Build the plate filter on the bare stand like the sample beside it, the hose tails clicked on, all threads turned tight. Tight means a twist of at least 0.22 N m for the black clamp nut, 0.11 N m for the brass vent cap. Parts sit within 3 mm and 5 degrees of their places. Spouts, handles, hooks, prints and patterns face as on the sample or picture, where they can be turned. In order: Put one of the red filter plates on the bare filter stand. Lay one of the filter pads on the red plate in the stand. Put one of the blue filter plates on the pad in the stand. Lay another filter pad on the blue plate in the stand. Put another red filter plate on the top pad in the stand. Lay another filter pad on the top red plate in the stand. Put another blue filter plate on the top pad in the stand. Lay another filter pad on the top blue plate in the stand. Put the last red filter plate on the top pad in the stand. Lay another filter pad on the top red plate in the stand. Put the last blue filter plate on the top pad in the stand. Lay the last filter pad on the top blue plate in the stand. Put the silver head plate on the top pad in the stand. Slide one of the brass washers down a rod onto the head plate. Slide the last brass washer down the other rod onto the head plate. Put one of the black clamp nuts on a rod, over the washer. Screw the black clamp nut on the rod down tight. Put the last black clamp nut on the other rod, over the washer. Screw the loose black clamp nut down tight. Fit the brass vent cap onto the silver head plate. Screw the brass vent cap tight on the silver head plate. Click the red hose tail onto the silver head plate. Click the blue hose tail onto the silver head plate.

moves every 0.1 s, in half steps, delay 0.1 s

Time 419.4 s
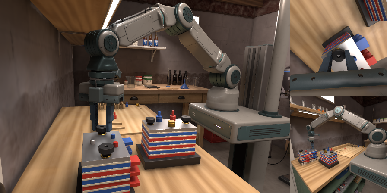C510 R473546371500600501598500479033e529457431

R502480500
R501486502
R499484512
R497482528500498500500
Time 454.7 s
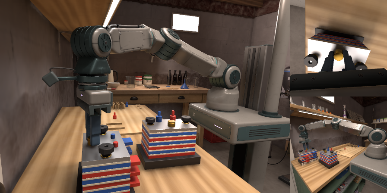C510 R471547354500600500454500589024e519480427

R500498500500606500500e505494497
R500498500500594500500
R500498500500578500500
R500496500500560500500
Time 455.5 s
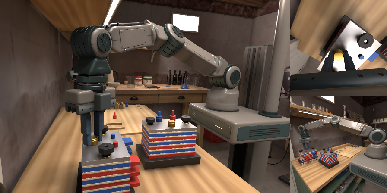C510 R471547354500600500558500581024e522477425

hold
hold
R502488500500502500512
R502480500
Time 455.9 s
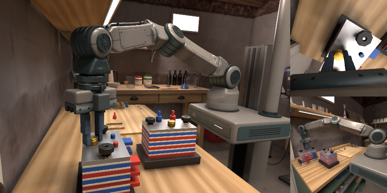C510 R471547354500600501563500577024e522477425

R502474500
R501484502
R509482504500504500500
R521474514500508500500
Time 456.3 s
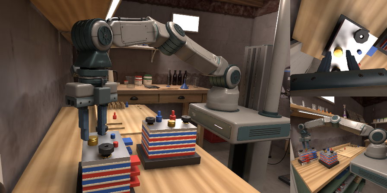C510 R472543354500600500564500577036e522476425

R539474533500518500500
R550482554498528500500e507420570
R553488583499536498500e513410588
R547490607500540498500e522410594
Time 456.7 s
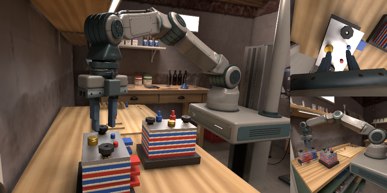C510 R479539360500600500573500569036e524464433

R535496622500540500500e531414592
R526500628500540500500e535424589
R514502635500540498500e535436583
R505502635500540498500e534448577
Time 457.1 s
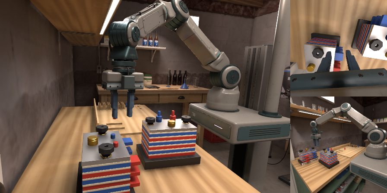C510 R486538383499600500589501546036e530446452

R497506635500538498500e533458572
R491506634500536498500e533466566
R485508634500534500500e528472561
R481508633500534500500e525478556
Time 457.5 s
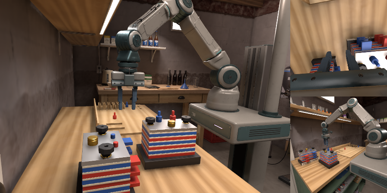C510 R486540411500600500598500520036e537436467

R479512633502536500500e520486552
R475512632502536499500
R471514631500534500500
R469516630500534500500
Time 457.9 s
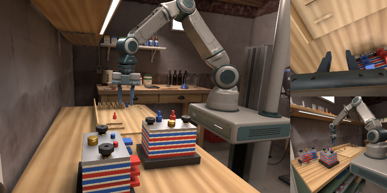C510 R482542438500600500600500495036e541433479

R467518630500536500500e498508549
R464520627502536500500e492516549
R464526627502536500500e486520548
R462528627500536500500e483526545
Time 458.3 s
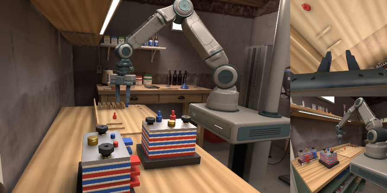C510 R475545464500600500595500470036e541434489

R461534624500538500500e476532546
R462542618500538500500e472540545
R466550601502534500500e467542539
R472554578502528500500
